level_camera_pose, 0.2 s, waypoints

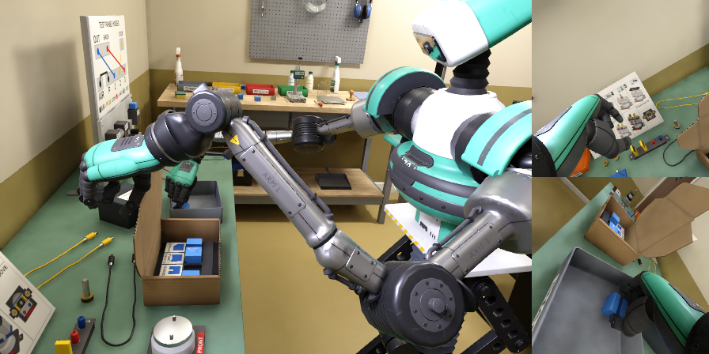R -219 538 1039, -19 98 -5, -16 -9 -98, 18, tips 15 24 124, 16 69 125, 6 44 71, -10 40 62, -21 40 57. L -207 263 498, -27 95 17, 96 26 8, 17, tips 15 -25 124, 15 -69 125, 6 -44 74, -10 -40 66, -21 -39 60. Base. Camera 570, 2 38 92, 100 -6 0
R445634510481598495484491402018t500500500i500500500m500500500r500500500l500500500 L448566375473595517596526508017t500500500i500500500m500500500r500500500l500500500 B500500500

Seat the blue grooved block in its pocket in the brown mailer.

R445631509481598495484491402002t501520495i502481495m500500498r500500499l500500498 Ll500500499
